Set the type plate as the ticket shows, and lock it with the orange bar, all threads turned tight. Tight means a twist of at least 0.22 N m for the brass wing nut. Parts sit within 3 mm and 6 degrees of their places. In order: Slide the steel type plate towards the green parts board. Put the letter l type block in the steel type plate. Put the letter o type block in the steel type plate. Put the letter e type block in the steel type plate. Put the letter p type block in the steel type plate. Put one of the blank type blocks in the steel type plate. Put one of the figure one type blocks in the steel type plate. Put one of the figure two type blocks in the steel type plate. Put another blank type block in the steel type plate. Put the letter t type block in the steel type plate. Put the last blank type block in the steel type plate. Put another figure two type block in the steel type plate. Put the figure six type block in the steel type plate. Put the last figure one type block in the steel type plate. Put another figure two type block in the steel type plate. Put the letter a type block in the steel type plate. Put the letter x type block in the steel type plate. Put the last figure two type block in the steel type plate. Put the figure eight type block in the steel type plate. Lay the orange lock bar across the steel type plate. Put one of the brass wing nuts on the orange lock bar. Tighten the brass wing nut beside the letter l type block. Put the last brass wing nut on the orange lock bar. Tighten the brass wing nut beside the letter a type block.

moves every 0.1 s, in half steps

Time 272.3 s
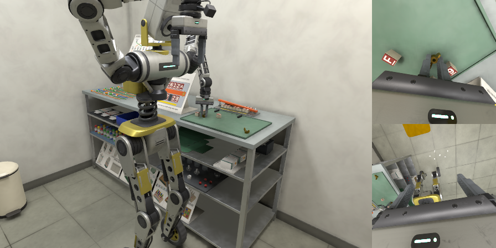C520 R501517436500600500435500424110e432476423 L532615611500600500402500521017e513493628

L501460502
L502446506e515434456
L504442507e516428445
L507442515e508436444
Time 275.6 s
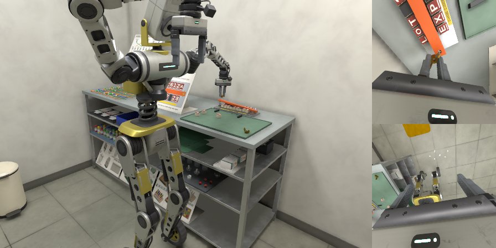C520 R501517436500600500435500424110e432476423 L571598683500600499403500476017e533513630

L515514518502422499500
L512520514500424500500
L506524508500438500500
L503524503500458500500e501528502
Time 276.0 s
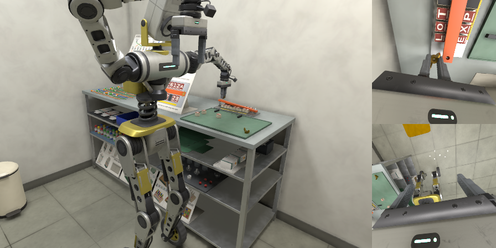C520 R501517436500600500435500424110e432476423 L573601686500600500426500433017e538521629

L501520502502478499500e495520507
L500516500e495514504
Re500500500 L496510498e494504502
L496504495e494496505
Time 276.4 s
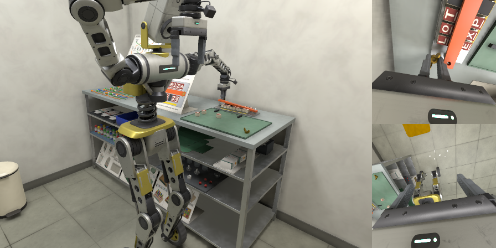C520 R501518436500600500435500424110e432478423 L573606686500600500436500423017e536525630

L495498497e494488505
L496500495e495492504
L497498497e495492504
L497502497
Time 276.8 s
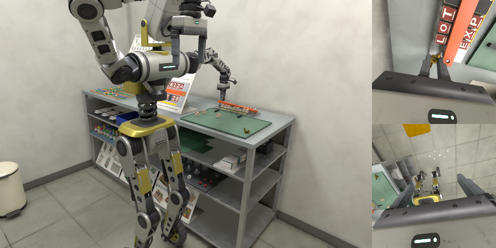C520 R501517436500600500435500424110e432476423 L572606685500600500436500423017e535522630

L499500496
L497500497
hold
L499500498
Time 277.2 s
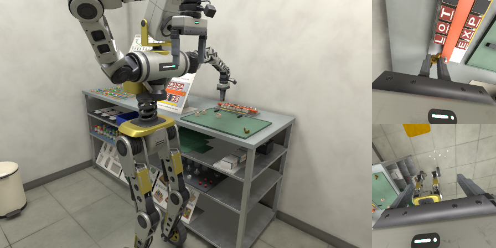C520 R501517436500600500435500424110e432476423 L572606685501600500436501423017e534521631

hold
hold
L501484502498496501500
L501470502498486501500
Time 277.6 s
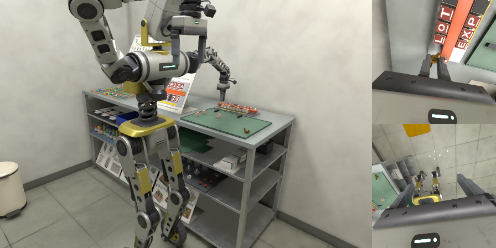C520 R501517436500600500435500424110e432476423 L572605685500600500437500423017e534520631

L499468498500466500500
L495474494500446500500
L490482488500430500500
L486488483500426500500
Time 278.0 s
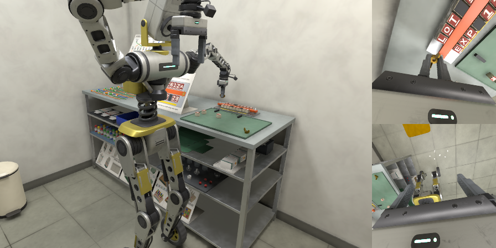C520 R501517436500600500435500424110e432476423 L571599684500600500469500405017e534514630

L485494482500434500500
L486496483500446500500
L491500486500462500500
L492500491500476500500
